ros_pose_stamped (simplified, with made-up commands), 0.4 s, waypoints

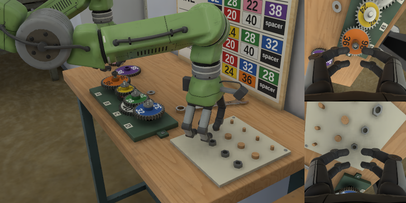R 479 -346 35, 0 0 -100, -87 -50 0, 25, tips 18 -20 130, 18 20 131, -18 20 130, -18 -20 131. L 409 56 84, 1 0 -100, -92 -39 -1, 25, tips 18 21 130, 18 -20 130, -18 -20 130, -18 20 130. Base. Camera 92 -864 466, 39 79 -47, 88 -47 -7
right_pose: {position: {x: 0.4794, y: -0.3463, z: 0.0346}, orientation: {x: -0.866, y: 0.499, z: 0.002, w: 0.001}}
right_gripper: {position: 0.0246}
right_thumb: {thumb_x: 0.0183, thumb_y: -0.0202, thumb_z: 0.1304}
right_index: {index_x: 0.0184, index_y: 0.0204, index_z: 0.1305}
right_middle: {middle_x: -0.0184, middle_y: 0.0202, middle_z: 0.1305}
right_ring: {ring_x: -0.0184, ring_y: -0.0204, ring_z: 0.1309}
left_pose: {position: {x: 0.4093, y: 0.0565, z: 0.0842}, orientation: {x: -0.832, y: 0.554, z: -0.002, w: 0.002}}
left_gripper: {position: 0.0248}
left_thumb: {thumb_x: 0.0182, thumb_y: 0.0206, thumb_z: 0.1303}
left_index: {index_x: 0.0184, index_y: -0.0201, index_z: 0.1302}
left_middle: {middle_x: -0.0184, middle_y: -0.0202, middle_z: 0.1301}
left_ring: {ring_x: -0.0184, ring_y: 0.0200, ring_z: 0.1302}
base: {forward: 0.0000, left: 0.0000, turn_left: 0.000}

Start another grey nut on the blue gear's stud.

right_pose: {position: {x: 0.4809, y: -0.3455, z: 0.0051}, orientation: {x: -0.866, y: 0.499, z: 0.002, w: 0.001}}
right_thumb: {thumb_x: 0.0183, thumb_y: -0.0201, thumb_z: 0.1304}
right_index: {index_x: 0.0184, index_y: 0.0208, index_z: 0.1305}
right_middle: {middle_x: -0.0184, middle_y: 0.0197, middle_z: 0.1306}
right_ring: {ring_x: -0.0184, ring_y: -0.0199, ring_z: 0.1308}
left_pose: {position: {x: 0.4091, y: 0.0560, z: 0.0642}, orientation: {x: -0.830, y: 0.558, z: -0.001, w: 0.002}}
left_gripper: {position: 0.0245}
left_thumb: {thumb_x: 0.0182, thumb_y: 0.0200, thumb_z: 0.1302}
left_index: {index_x: 0.0184, index_y: -0.0204, index_z: 0.1303}
left_middle: {middle_x: -0.0184, middle_y: -0.0204, middle_z: 0.1302}
left_ring: {ring_x: -0.0184, ring_y: 0.0202, ring_z: 0.1302}
base: {forward: 0.0001, left: 0.0001, turn_left: 0.000}
